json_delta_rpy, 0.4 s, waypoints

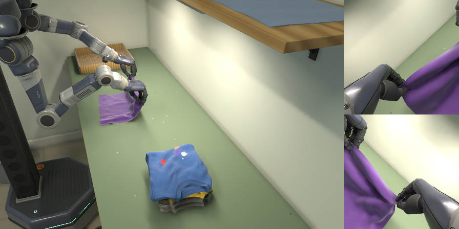R 543 -206 888, 24 6 -97, 94 25 25, 0, tips 13 41 125, 24 51 126, 4 48 126, -13 47 122, -28 49 110. L 552 38 891, 24 -4 -97, -96 13 -24, 0, tips 15 -39 125, 22 -50 126, 4 -48 126, -12 -47 121, -28 -49 109. Base. Camera 336 -1324 1563, 26 79 -56, 95 -30 1

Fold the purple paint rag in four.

{"right": {"position": {"x": -41.1, "y": 2.7, "z": 0.0}, "rotation": {"roll": 1.3, "pitch": -4.0, "yaw": 0.9}, "thumb": {"thumb_x": 3.7, "thumb_y": 19.5, "thumb_z": -7.6}, "index": {"index_x": -3.4, "index_y": -11.7, "index_z": -4.7}, "middle": {"middle_x": 0.6, "middle_y": -5.6, "middle_z": -3.2}, "ring": {"ring_x": 0.0, "ring_y": -0.1, "ring_z": 0.0}, "little": {"little_x": 0.0, "little_y": 0.8, "little_z": -0.1}}, "left": {"position": {"x": -41.1, "y": 2.7, "z": 10.0}, "rotation": {"roll": -0.3, "pitch": -4.0, "yaw": 0.0}, "thumb": {"thumb_x": 1.6, "thumb_y": -18.6, "thumb_z": -7.1}, "index": {"index_x": -2.0, "index_y": 10.9, "index_z": -4.3}, "middle": {"middle_x": 0.4, "middle_y": 5.9, "middle_z": -3.0}, "ring": {"ring_x": 0.0, "ring_y": 0.1, "ring_z": 0.0}, "little": {"little_x": 0.0, "little_y": -1.1, "little_z": -0.1}}, "base": {"forward": 0.0, "left": 0.6, "turn_left": 0.0}}
